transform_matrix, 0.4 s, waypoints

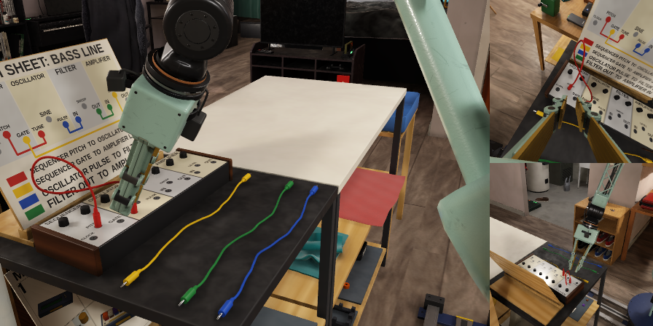R 484 592 938, 3 50 -87, 95 25 18, 25. Camera -61 94 1298, 82 42 -40, 45 -90 -2
matrix: -0.304 0.952 0.035 0.484 0.832 0.247 0.497 0.592 0.464 0.180 -0.867 0.938; gripper: 0.025

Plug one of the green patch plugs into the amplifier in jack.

matrix: -0.640 0.742 0.201 0.534 0.759 0.570 0.313 0.560 0.118 0.353 -0.928 0.950
